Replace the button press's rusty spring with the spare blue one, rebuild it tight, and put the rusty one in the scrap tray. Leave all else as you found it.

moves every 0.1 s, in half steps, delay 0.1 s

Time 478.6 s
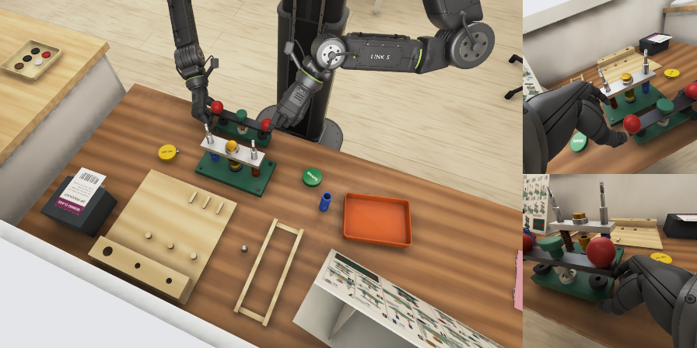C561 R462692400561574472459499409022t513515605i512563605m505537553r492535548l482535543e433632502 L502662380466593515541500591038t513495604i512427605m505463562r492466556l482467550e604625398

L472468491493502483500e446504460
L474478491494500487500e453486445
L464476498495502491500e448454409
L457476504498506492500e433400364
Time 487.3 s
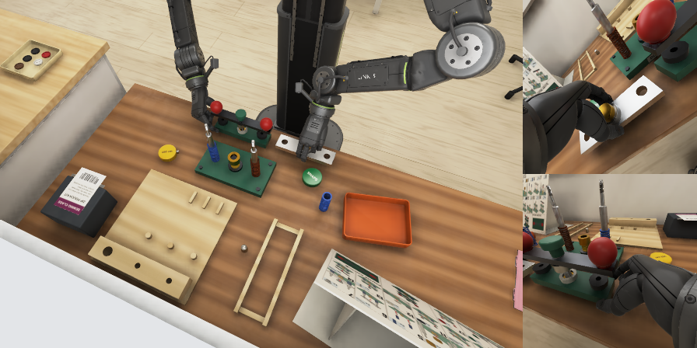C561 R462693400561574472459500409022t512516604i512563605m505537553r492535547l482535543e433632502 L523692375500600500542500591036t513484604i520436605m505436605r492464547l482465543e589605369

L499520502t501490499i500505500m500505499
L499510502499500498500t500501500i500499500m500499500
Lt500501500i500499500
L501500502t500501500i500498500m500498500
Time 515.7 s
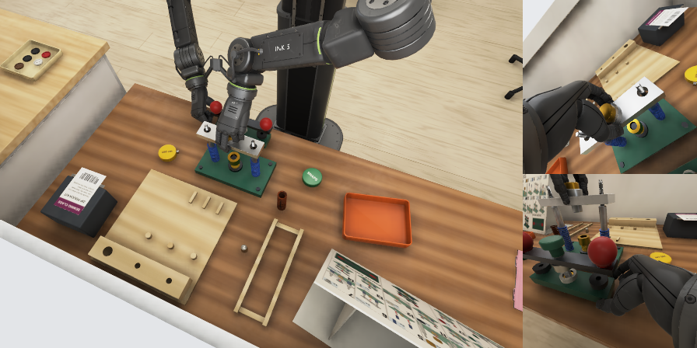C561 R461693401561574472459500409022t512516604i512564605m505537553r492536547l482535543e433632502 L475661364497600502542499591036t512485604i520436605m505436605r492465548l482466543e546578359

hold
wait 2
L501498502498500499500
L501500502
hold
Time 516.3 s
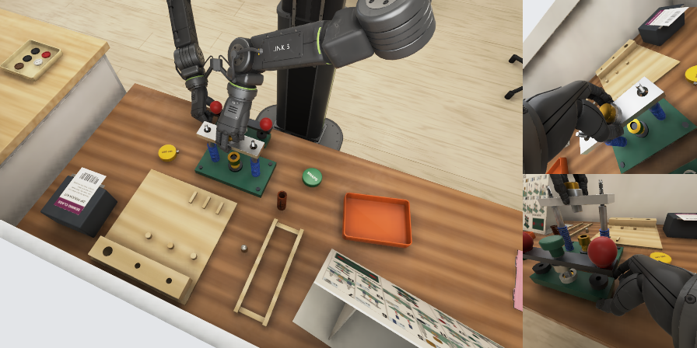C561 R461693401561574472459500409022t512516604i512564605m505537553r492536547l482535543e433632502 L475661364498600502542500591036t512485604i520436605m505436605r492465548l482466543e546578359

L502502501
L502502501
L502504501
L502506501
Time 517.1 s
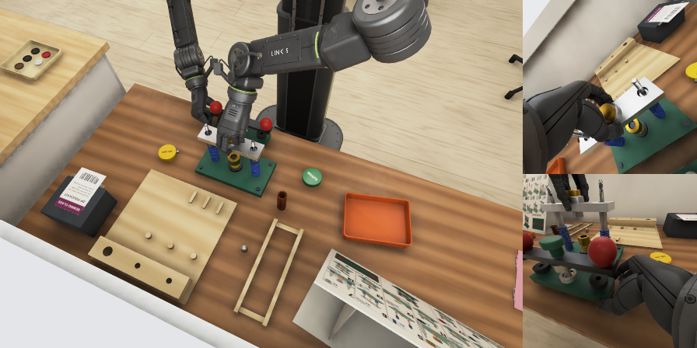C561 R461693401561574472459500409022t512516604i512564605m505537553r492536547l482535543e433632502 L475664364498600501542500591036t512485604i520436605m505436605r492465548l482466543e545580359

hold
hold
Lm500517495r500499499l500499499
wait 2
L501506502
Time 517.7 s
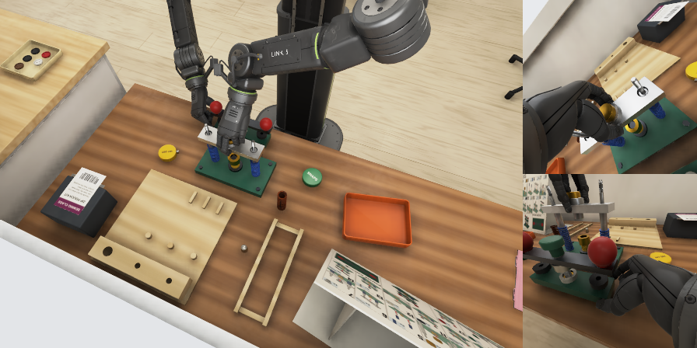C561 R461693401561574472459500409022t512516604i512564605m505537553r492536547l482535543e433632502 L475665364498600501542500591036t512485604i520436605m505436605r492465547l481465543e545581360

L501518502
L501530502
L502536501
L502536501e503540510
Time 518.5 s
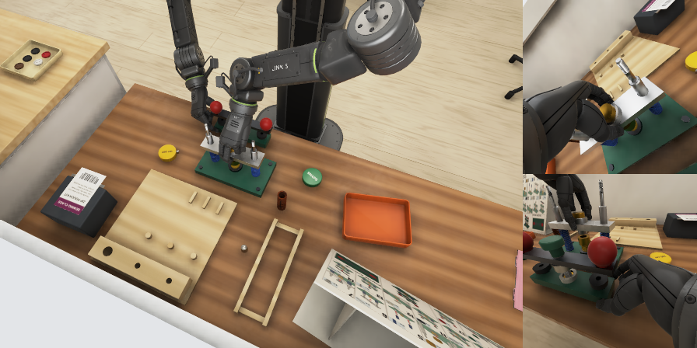C561 R461693401561574472459500409022t512516604i512564605m505537553r492536547l482535543e433632502 L474674364498600501542500591037t512486604i520436605m505436605r492464547l481465543e545589361

Lt500501500i500498500m500498500
Lt500501500i500498500m500498500
Lt500506500i500495500m500495500r500500501l500500501
Lt500510500i500490500m500490500r500502503
Lt500507500i500493500m500493500r500501505l500501503
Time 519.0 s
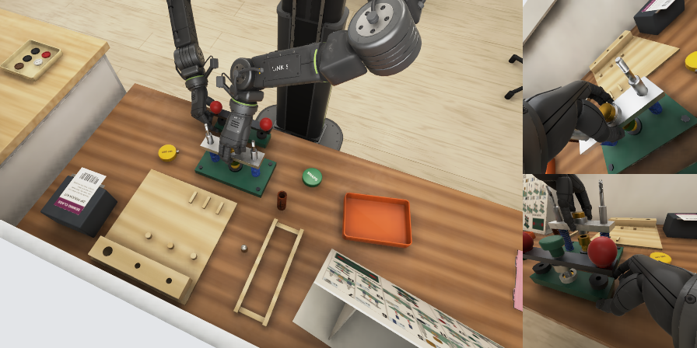C561 R461693401561574472459500409022t512516604i512564605m505537553r492536547l482535543e433632502 L475674364498600501542500591044t512489605i520432605m505432605r492464547l481465543e545590361

Li500498500m500497500r500501503l501502505
L501496502t501500500m500501500r500500502
L501482502r500500502l500500503
L501462502l500500501
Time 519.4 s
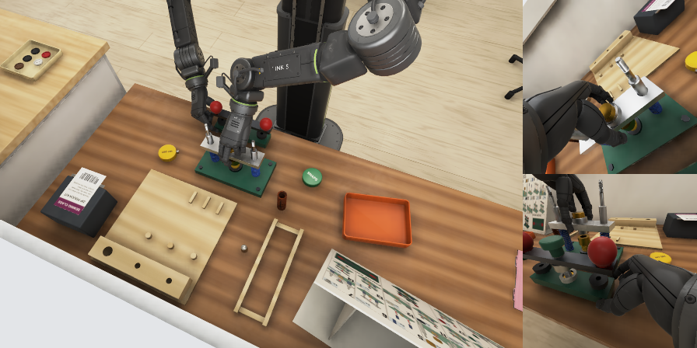C561 R461693401561574472459500409022t512516604i512564605m505537553r492536547l482535543e433632502 L475674364498600501542500591057t512496605i520426605m505426605r492466551l482467547e545590361

L502432501r500500502l500500501
L507406502502500501500r500500502e520442484
L524400512509506503500l500500501e546432478
L546410522517512508500r500500502e575434478
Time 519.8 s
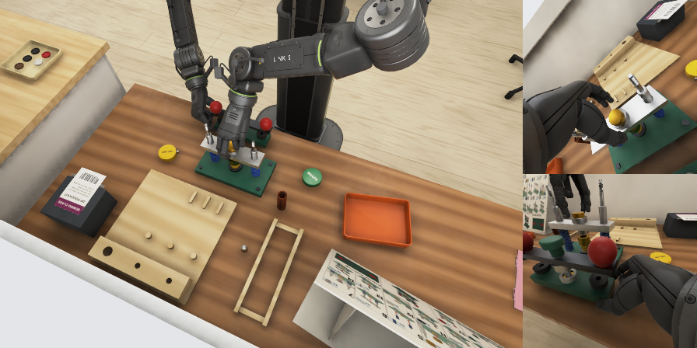C561 R461693401561574472459500409022t512516604i512564605m505537553r492536547l482535543e433632502 L475665364498600501542500591056t513495605i520426605m505426605r492466554l482467549e547584360

L570440532526520511500e605452481
L584468538531524514500l501500501e626468488
L594490541536526516500
L595502545537526518500
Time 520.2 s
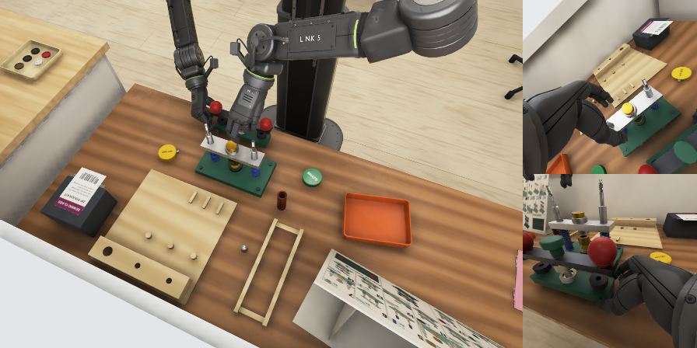C561 R461693401561574472459500409022t513516604i512564605m505537553r492536547l482535543e433631502 L484653369493599514550492586056t513495605i520427605m505426605r492466556l482467550e562575356

L593518546536520525500
L588538545534514530500
L574562539525502536500
L555582532518490539500
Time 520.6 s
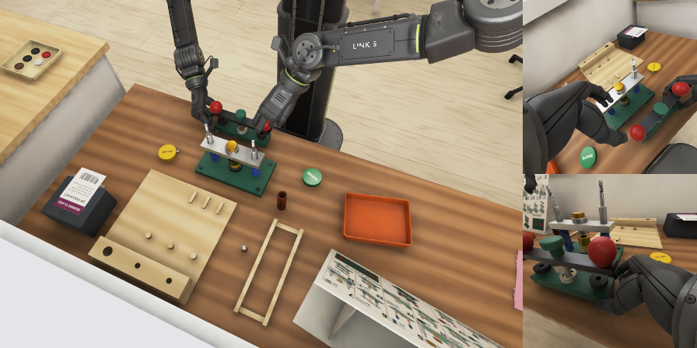C561 R461693401561574472459500409022t513516604i512564605m505537553r492536547l482535543e433632502 L499655376484593534562483577056t513495605i520427605m505426605r492466556l482467550e585578359

L536594523509478537500
L521602515504472536500
L512602511499468534500e541622582
L507600508499466532500e528618588
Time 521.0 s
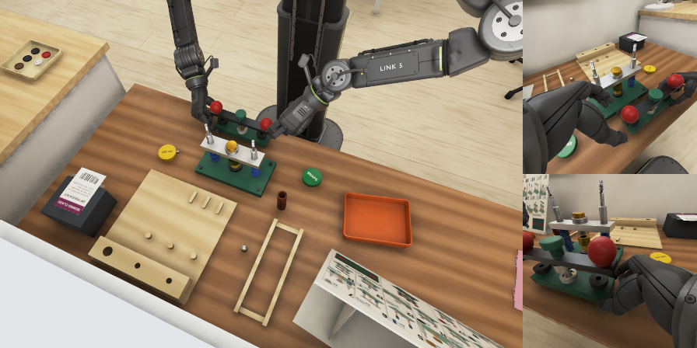C561 R461693401561574472459500409022t513516604i512564605m505537553r492536547l482535543e433632502 L505669380461584539558490581056t513495605i520427605m505427605r492466556l482467550e600595370

L505584509498470528500e520600582
L504566507498476521500e512578569
L504540505498484513500e507548546
Le501524525
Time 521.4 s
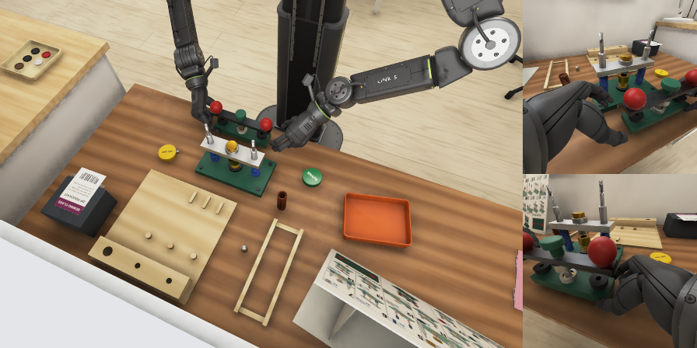C561 R461693401561574472459500409022t513516604i512564605m505537553r492536547l482535543e433632502 L505683381443576531545498589056t513495605i520427605m505427605r492466556l482467550e604612382

L501508504
L501502502
hold
hold
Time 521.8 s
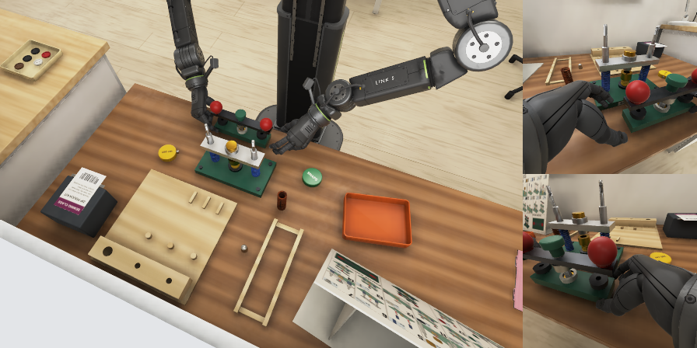C561 R461693401561574472459500409022t512516604i512564605m505537553r492536547l482535543e433631502 L505686381440575528542500591056t513495605i520427605m505427605r492466556l482467550e604615385

Li500499500
Lt500503500i498495500m499510497
Lt500509500i496490500m499529483
Lt500513499i494487499m500533468
Lt500512498i495490498m501523466
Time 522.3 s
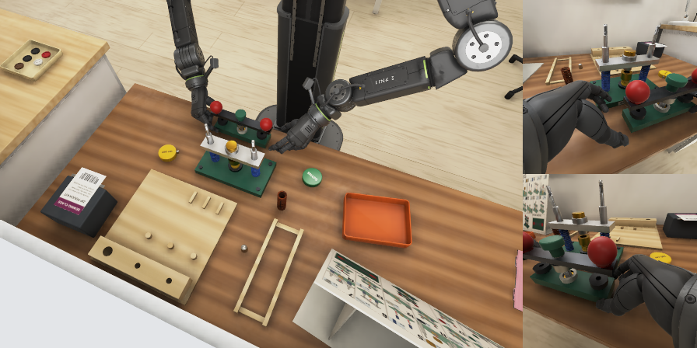C561 R461693401561574472459500409022t512516604i512564605m505537553r492536547l482535543e433631502 L505686381439575528542500591056t513501605i517418606m504448595r492466556l482467550e604615385

Lm501509478
hold
Lt500501500m500501495
Lm500500496
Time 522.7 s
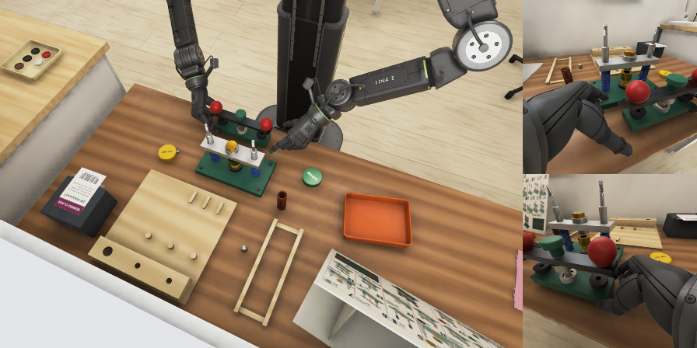C561 R461693401561574472459500409022t512516604i512564605m505537553r492536547l482535543e433631502 L505686381439575528542500591059t513511603i513414605m505464566r492466556l482467550e604615385

hold
hold
hold
L497504503t500495501i499506500
L492510507t500489501i499512500
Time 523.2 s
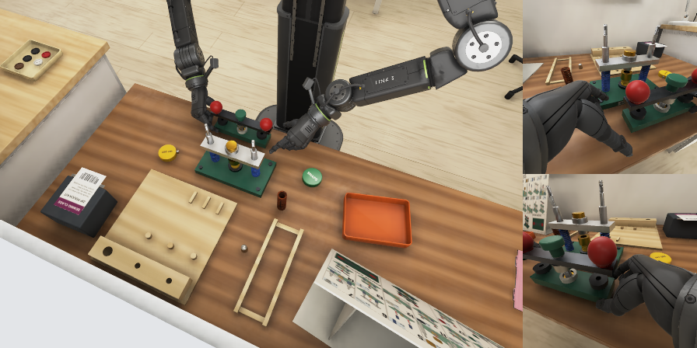C561 R461693401561574472459500409022t512516604i512564605m505537553r492536547l482535543e433631502 L505686381440575528542500591059t513510603i513414605m505463563r492466556l482467550e604615385

L488514508t500487501
L486514508t500489500i500506499
L486514508t500493500r500500499
L486514508t501480498i502516499m500500498r500500498l500500498
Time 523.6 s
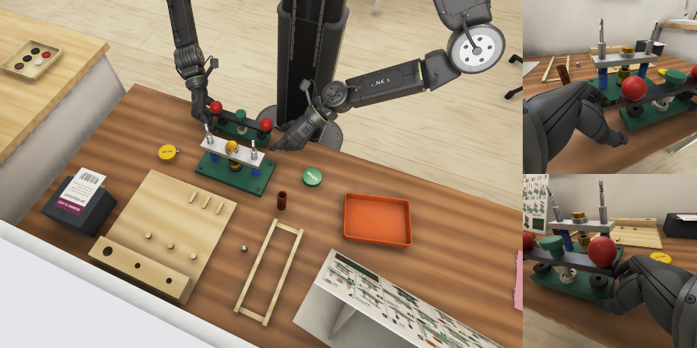C561 R461693401561574472459500409022t513516604i512564605m505537553r492536547l482535543e433631502 L503688382439575528542500591039t513496604i512426605m505463563r492466556l482467550e603617386

L484516509t500495500i501505500m500500499r500500499l500500499
L484516509t500503500i500497500m500500501l500501500
L484514509m500500501r500500501l500500501
L482514510l500500501
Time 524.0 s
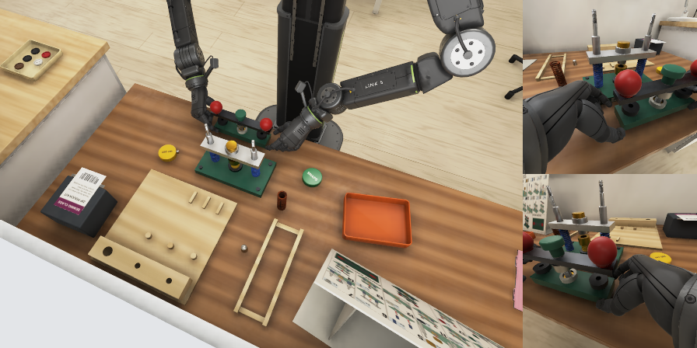C561 R461693401561574472459500409022t513516604i512564605m505537553r492536547l482535543e433631502 L500691383439575528542500591031t513490604i513430606m505463562r492466555l482467550e600620387

L482514510
L482512510
L488508508
hold
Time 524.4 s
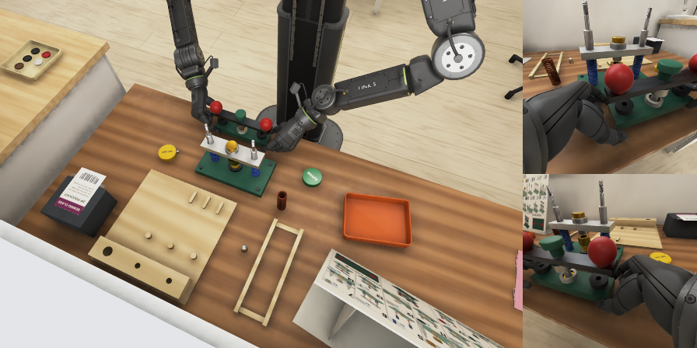C561 R461693401561574472459500409022t513516604i512564605m505537553r492536547l482535543e433631502 L497694385439575528542500591035t513493604i513428606m505463562r492466555l482467550e597622388

hold
Rt503537484i506462484 Lt500496500i500502500
Lt500491500i500507500
Lt500487500i500511500
Lt500489500i500511500
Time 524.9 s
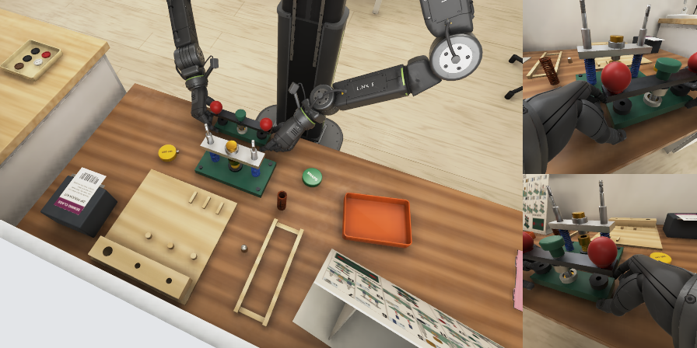C561 R462693401561574472459500409022t512516604i512564605m505537553r492536547l482535543e433631502 L496694385440575528542500591030t513490604i513430606m505463562r492466555l482467550e596623388

Lt500499500i500505500
Lt501488497i502515497m500500499r500500499l500500499
L501500502t502473492i503528491m500500497r500500497l500500498
Lt503463486i505536485
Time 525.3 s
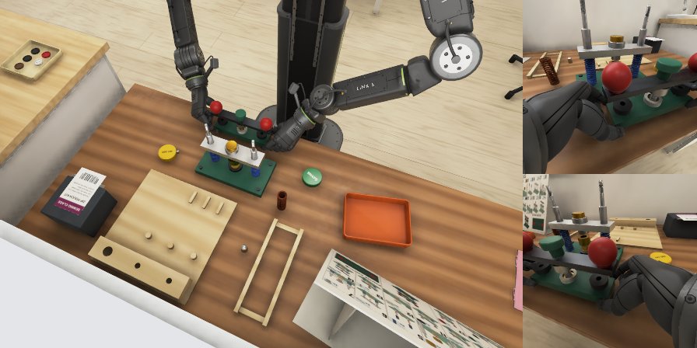C561 R462693401561574472459500409022t512516604i512564605m505537553r492536547l482535543e433631502 L496694385439575528542500591023t513485604i513436606m505463562r492466555l482467550e596623388

Lm500500497l501500498
R501492502 L502494501t504461484i506537484m500500497r500500498l501499498
R501486502 L502488501i506537484r500500498e501492489
R501482502 L501482502m500500497r500500498l500500498
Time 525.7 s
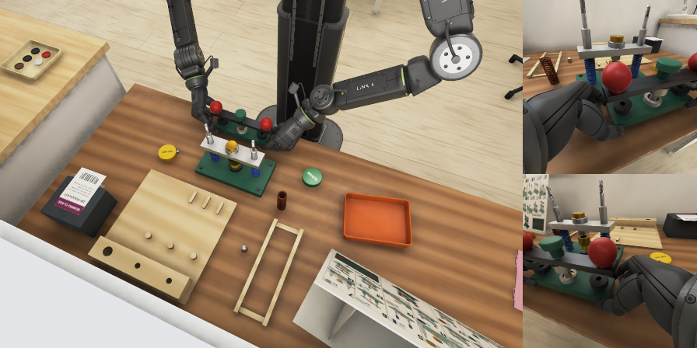C561 R462692401561574472459500409022t511516604i512564605m505537553r492536547l482535543e433631502 L496694385440575528542500591022t513484604i513436605m505463558r492466552l483466547e596623388

R501478502 L501478502
L502480501m500500498r500500498l500500498
R499486504 Lm500500498r500500498
L504488501
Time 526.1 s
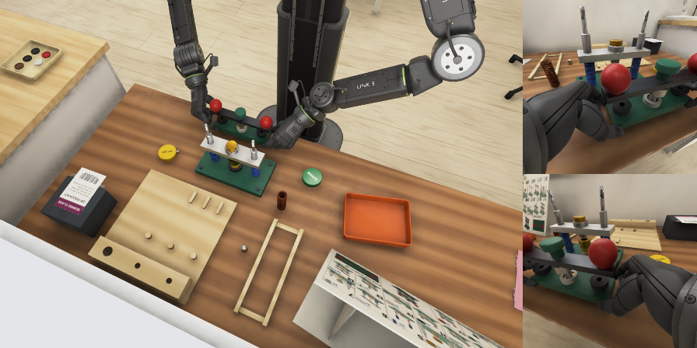C561 R462691400561574472458500409022t510516604i512564605m505537553r492536547l482535543e433632503 L496692385440575528542500591022t511484605i512437605m505463555r492466550l482466545e597622387

L504490499
Lm500499499r499499499l500499499
hold
hold
R499482502 L504482501
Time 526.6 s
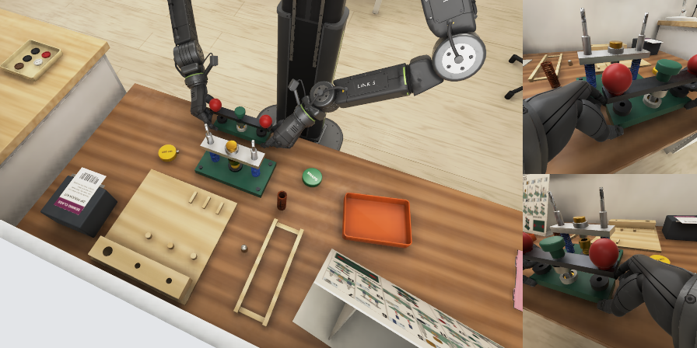C561 R462690401561574472458500409022t510516604i512564605m505537553r492536547l482535543e433631503 L496691385440575528542500591022t512484605i512437605m505462553r491465548l482465544e597621386

R499468502 L504468499r500499499l500499499
R499450502 L502450499
R499434502 L502432499
R499416502500500500500t506537484 L502414501e514458469
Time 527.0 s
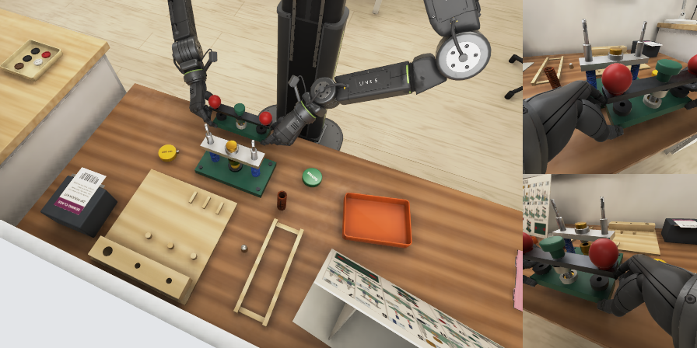C561 R462686400561574472458500409022t510516604i512564605m505537553r492536547l482535543e433631504 L496686385440575528542500591022t511484605i512437605m505462553r491465547l482464543e598620385

R499402502 L502400499e515450464
R497392503499500498500 L502392501e512444463
R497388503 L502388499501502498500
R498388501 L501386498
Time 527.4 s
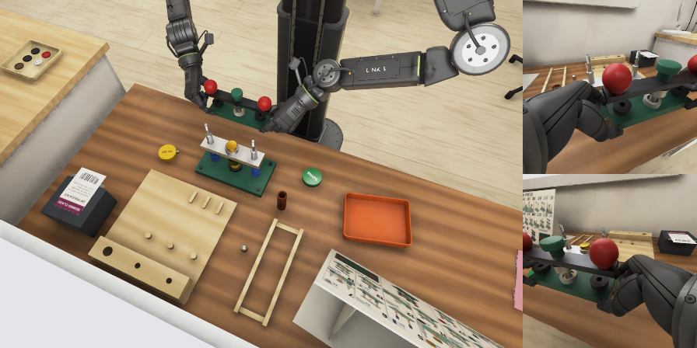C561 R461670400561574472458500409022t511516604i512564605m505537553r492536547l482535543e433629508 L496671385440575528541500591022t512484605i512437605m505462553r491465547l482464543e600612380

R498390492499500498500 L499388490
R495398474 L498396471
R492410452 L496410451
R489436428 L493434427e500442471
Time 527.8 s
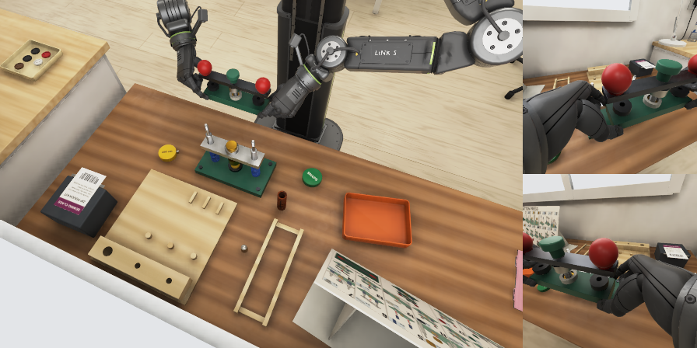C561 R461654398562573471458500409022t511516604i512564605m505537553r492536547l482535543e429627507 L495654382441576528542499591022t511484605i512437605m505462553r491465547l482464543e602603375

R488458410 L492456409e494446473
R488478403 L491476400e489456476
R489486407 L493486404e488466481
R489494422 L493494419e482476482
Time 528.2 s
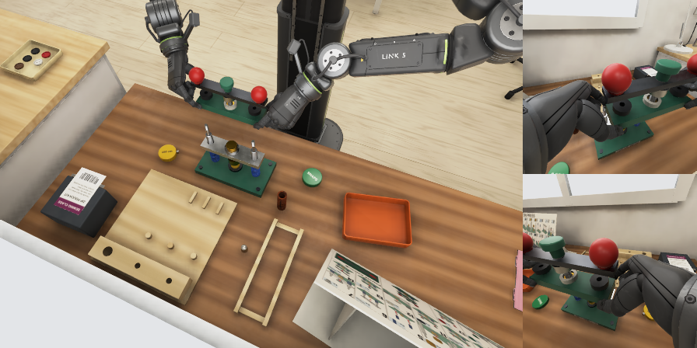C561 R459648383562573472458501409022t511516604i512564605m505537553r492536547l482535543e427632492 L493648367441575529542498591022t511484605i512437605m505462553r491465547l482464543e602595370

R492500438 L496498437e483484486
R495508462500500500500 L499506461e487494491
R497514482 L501512481e488502495
R499512496 L502510493
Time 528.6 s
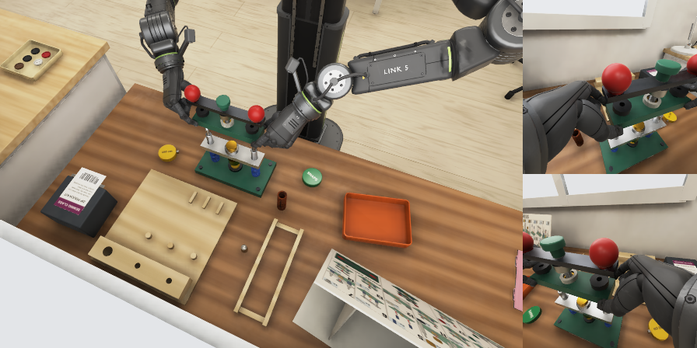C561 R458649373562573472458501409022t511516604i512564605m505537553r492536547l482535543e428634480 L492649357441575529542498591022t511484605i511437605m505462553r491465547l482464543e600592368

hold
Rt507538484
hold
L503494503
hold
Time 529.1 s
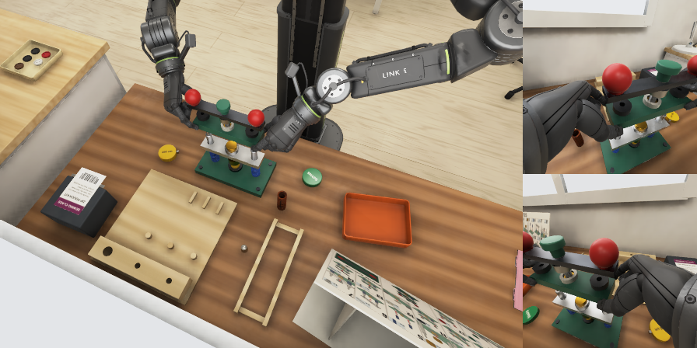C561 R458651372562573472458501409022t511516604i512564605m505537553r492536547l482535543e429634480 L492651356441575529542499591022t511484605i512437605m505462553r491465547l482464543e599593368

L503494503
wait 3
R497494505 L503496503
R497496505 L502500506
R497500505 L502504506
R497504505 L503506503
R499506504 L503506503
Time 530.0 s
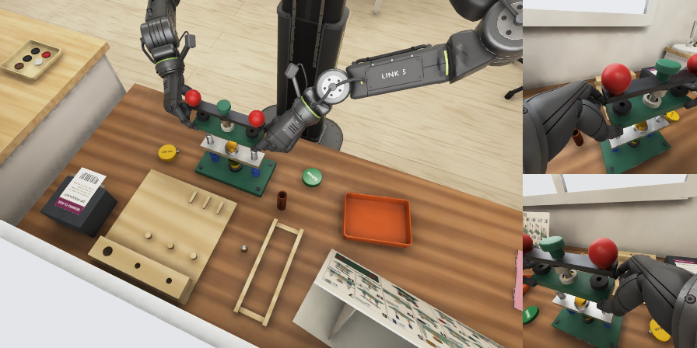C561 R457652372562573472458501409022t511516604i512564605m505537553r492536547l482535543e429634480 L492652357441575529542499591022t511484605i511437605m505462553r491465547l482464543e599594368

R499506504 L503506503
R499502504
hold
hold
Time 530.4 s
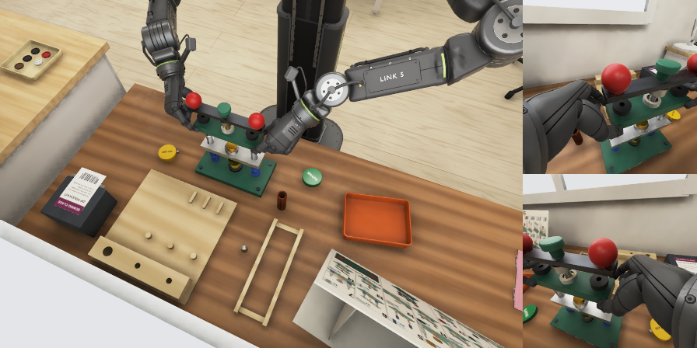C561 R457654372562573472458501409022t511516604i512564605m505537553r492536547l482535543e429634480 L492654357441575529542499591022t511484605i511437605m505462553r491465547l482464543e598595369

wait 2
R499500504 L503500503
R499508504 L503508503
R499514504 L503514503
R499516504 L503516503
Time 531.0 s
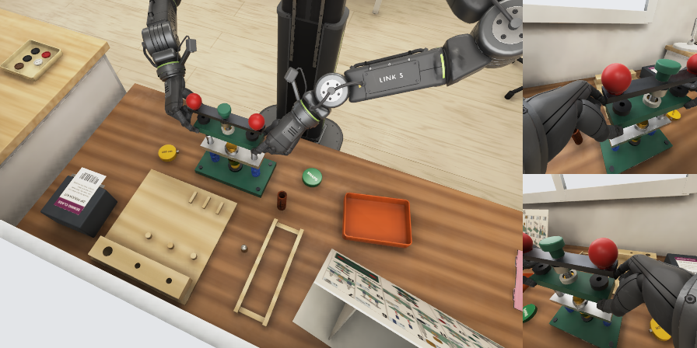C561 R457655372562573472458501409022t511516604i512564605m505537553r492536547l482535543e429635480 L492655357441575529542499591022t511484605i511437605m505462553r491465547l482464543e598596369

R499516504 L503514503
R500516506 L503514503
R500516506 L503514503
R499514504 L502516501
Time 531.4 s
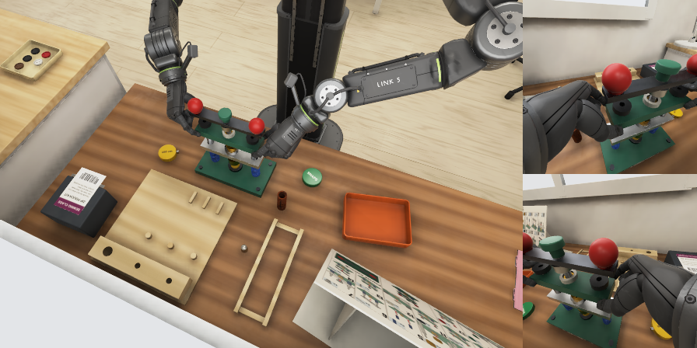C561 R457659372562573472458501409022t511516604i512564605m505537553r492536547l482535543e430635481 L492659357441575529542499591022t511484605i511437605m505462553r491465547l482464543e598598369

R499514504 L502514501t507461484r500499500
R501518504t505530490i505470490 L503518503t505470490i505529491
Rt502511498i502489498 Lt501489498i501510498r500500499
Rt499500500i499500500 Lt499500500i499499500r500501500
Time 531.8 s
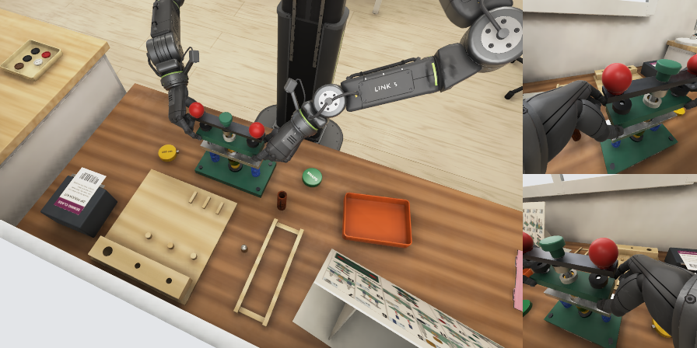C561 R457662372562573472458501409022t512516604i513564605m505537553r492536547l482535543e431635481 L492662357441575529542499591023t512485605i512437605m505462553r492464547l482464543e597600370

Rt498499500i497501500 Lt499502500i499499500
Rt499498500i499501500 Lt499502500i500499500
Rt500497500i500501500 Lt499502500i500499500
R501500502t500494500i500504500m500500501r500499501l500500501 L501500502t500506500i500496500m500500501r500500501l500501501
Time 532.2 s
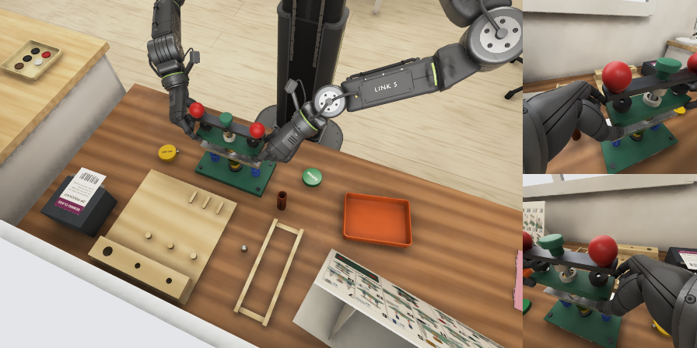C561 R457663373562573472458501409026t511514604i512567606m505537553r492536547l482535543e431635481 L492663357441575528542499591026t512486605i511433605m505462553r492465547l482464543e597601371

Rt500491500i500509500m500499505r500500503l500499503 Lt501509500i501491500m500501505r500501503l501502502
Rt501494500i501506500m500499506r500499504 Lt501506500i501494500m500500505l500501502
Ri501501500m500499506r500497504l501498504 Li501498500m500500505r500501506l500501505
R499498502t501500500i501497499m500500504r500498503l500500502 L502498501t501500500i500503500m500500505l500501504
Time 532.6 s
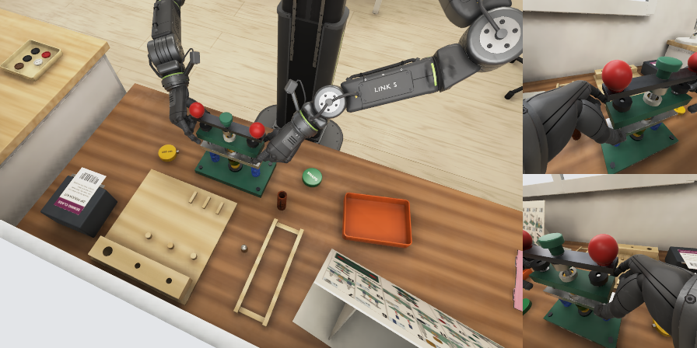C561 R457663373562573472458501409036t512506604i512575606m505536557r492536550l482534546e431635481 L492663357441575528542499591037t512494605i512426605m505463557r492466549l482466544e597601371

R490488507m500500503r500499503l500500501 L512488497m500501504l500500502
R481478512498500499500t500504500i500499500r500500503l500500502 L521476494501498502500t500497500i500501500r500500502l501501502
R477472515493506492500t500506500i500495500 L527472492503492510500t500492500i501506500
R480472516489512483500i500494500 L524472497504486522500t500498500i501503500
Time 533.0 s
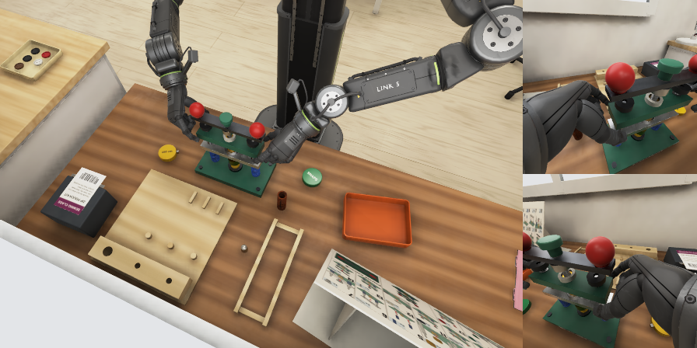C561 R456662373562573472458501409034t513507604i513572605m505536562r492533554l482533548e430635482 L494662356440575528542499591035t513493605i512428605m505464562r492466554l482467548e598600371

R489478514484520475500t500505500 L517480501507480531500t500491499i501510499m500500499
R499486511481524472500t500504500i500495500 L509486508509476537500t500499500i500502500m500500501
R505492509478526469500t500504500 L505492509509474539500t500496500i500504500e526568567
R507494508478526469500t500500501i500499500 L503496510510474541500t500494499i500506499m500499500e520574575
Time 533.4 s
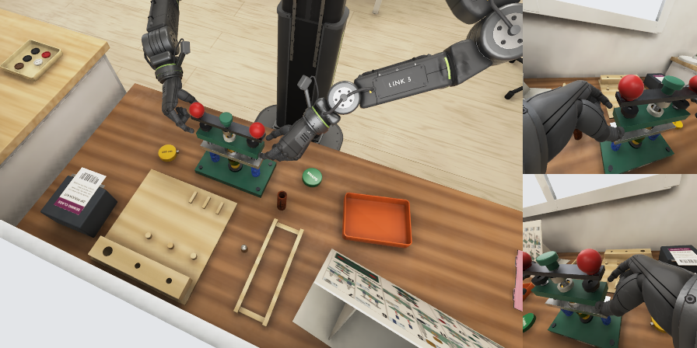C561 R454657375567563460450499414025t513513604i513565605m505536562r492533555l482533550e432635488 L496658356428565525533501594023t513486604i513436605m505464562r492466555l482468550e605604377

R505494509480526468500t501510499i501490499m500500499r500501499 L501496510509474539500t501479495i502521495m500500498r500499498l500499499
R506496507481522472500t500501500i500499500m500501500r500500501 L503498510508476535500t500498500i500502500m500500499r500500501l500499500
R504496505t500511498i500491499r499500500 L502498508505482524500t500505501i499494501m500500501r500500501l500500501
R503498503493508492500t499497500i499504500m500500501r500500501
